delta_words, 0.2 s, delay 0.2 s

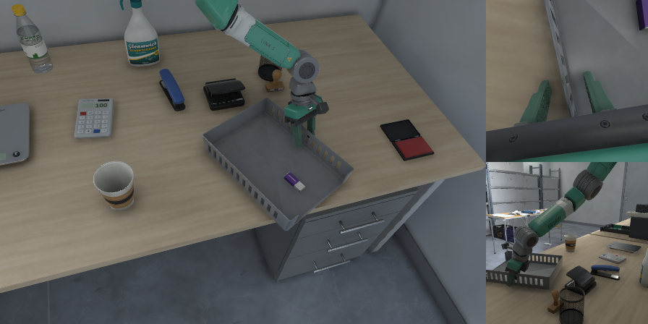R 260 821 714, 21 93 -31, -75 -5 -66, 46. Camera 849, 7 80 60, 100 -9 0

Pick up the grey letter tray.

R down 1 close 46
